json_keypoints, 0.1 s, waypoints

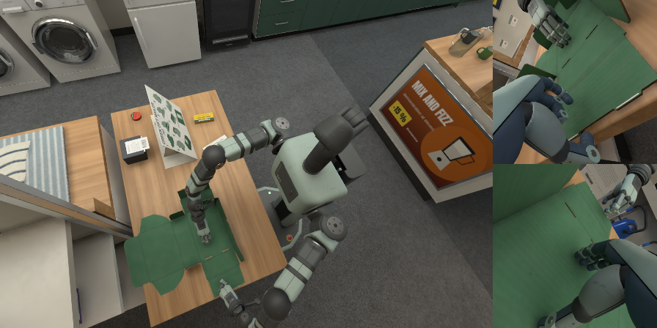R 480 9 13, 6 3 -100, -2 100 3, 81, tips 13 -10 102, 18 89 104, 3 89 105, -11 90 102. L 467 288 9, 12 -13 -98, -28 95 -16, 28, tips 13 -11 90, 13 -67 92, 5 -36 62, -9 -34 56. Base. Camera 452 197 1197, -23 -35 -91, -93 36 9
{"right": {"points": [473.1, 5.5, 132.6, 481.6, -41.1, 11.5, 479.1, 59.4, 14.4], "thumb": [13.0, -9.9, 102.4], "index": [17.8, 88.8, 104.0], "middle": [3.3, 88.9, 105.5], "ring": [-10.7, 90.1, 102.2]}, "left": {"points": [452.8, 303.8, 127.2, 460.6, 310.8, 5.2, 474.1, 265.3, 13.0], "thumb": [12.8, -11.0, 90.5], "index": [13.3, -67.2, 91.6], "middle": [5.2, -36.1, 62.1], "ring": [-8.5, -33.8, 56.0]}, "base": [0.0, 0.0, 0.000]}

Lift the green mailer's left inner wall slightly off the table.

{"right": {"points": [473.7, 7.9, 116.5, 480.2, -43.8, -2.8, 478.4, 56.8, -4.0], "thumb": [13.7, -6.5, 103.4], "index": [18.1, 89.1, 103.8], "middle": [0.4, 86.4, 107.1], "ring": [-10.6, 90.0, 102.2]}, "left": {"points": [452.2, 306.4, 115.3, 459.8, 312.9, -6.6, 473.1, 268.6, 0.9], "thumb": [13.5, -11.2, 91.1], "index": [12.8, -67.4, 91.3], "middle": [5.2, -37.0, 61.5], "ring": [-8.6, -33.6, 55.8]}, "base": [0.1, 0.1, 0.000]}
